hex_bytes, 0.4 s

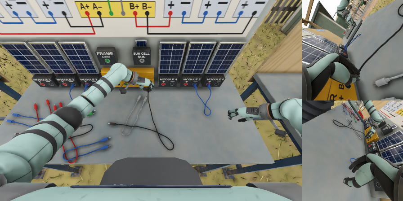R 407 543 271, 6 99 13, -91 0 42, 26, tips 13 20 105, 18 59 105, 4 59 105. L -17 550 462, 21 96 19, -98 21 0, 9, tips 12 -27 105, 17 -48 106, 3 -49 105. Base. Head 0 54. Camera 632, 0 82 57, 100 0 0

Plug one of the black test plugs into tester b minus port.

800800800800800800ABE8008008008008008008008008007D77F1805800800800FFF8008008007FC80F7F9800800800800800800800800
